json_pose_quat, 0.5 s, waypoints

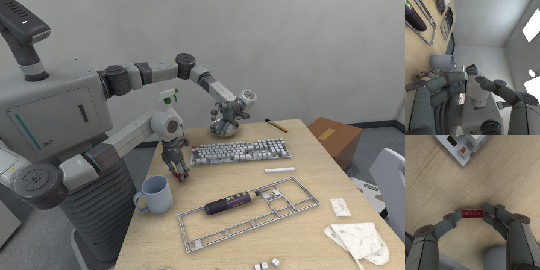R 438 252 16, 0 0 -100, 100 5 0, 37, tips 0 -27 145, 12 27 146, -12 27 146. L 528 389 216, 9 -100 0, 0 0 100, 23, tips 0 21 129, 12 -20 131, -12 -20 131. Camera 1000 -61 581, -65 55 -53, 69 71 -11
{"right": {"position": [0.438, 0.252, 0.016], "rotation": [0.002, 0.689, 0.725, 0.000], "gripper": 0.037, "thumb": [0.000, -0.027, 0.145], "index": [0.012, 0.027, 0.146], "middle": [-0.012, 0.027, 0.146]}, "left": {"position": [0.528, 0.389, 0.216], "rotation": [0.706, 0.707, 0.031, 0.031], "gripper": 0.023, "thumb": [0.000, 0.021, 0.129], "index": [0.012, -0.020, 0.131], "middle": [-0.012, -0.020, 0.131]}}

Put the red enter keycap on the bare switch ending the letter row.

{"right": {"position": [0.440, 0.252, 0.045], "rotation": [-0.012, 0.689, 0.725, 0.014], "gripper": 0.022, "thumb": [0.000, -0.017, 0.143], "index": [0.012, 0.020, 0.145], "middle": [-0.012, 0.019, 0.144]}, "left": {"position": [0.528, 0.389, 0.215], "index": [0.012, -0.020, 0.130]}}
